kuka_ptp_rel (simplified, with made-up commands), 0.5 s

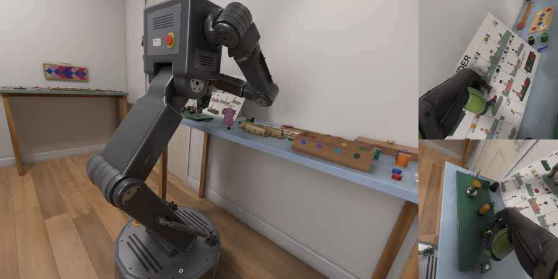R joints 52 7 -90 115 26 -75 51, 279 146 831, -3 2 -100, 58 81 0, 7, tips 18 31 107, 18 61 108, 7 44 66, -10 41 59, -22 41 53. L joints 56 63 -44 109 81 -71 -2, 484 263 994, 1 0 -100, -77 64 0, 13, tips 15 -27 124, 15 -67 125, 6 -44 74, -10 -41 66, -21 -40 60. Torso joints 421. Base. Camera -481 -636 1005, 71 64 -28, 69 -72 9

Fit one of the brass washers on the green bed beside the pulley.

R: PTP_REL {A1 -1.14, A2 0.33, A3 -0.91, A4 -1.08, A5 -1.42, A6 1.48, A7 -0.15}
R: GRIP(0.0)
L: GRIP(12.5)
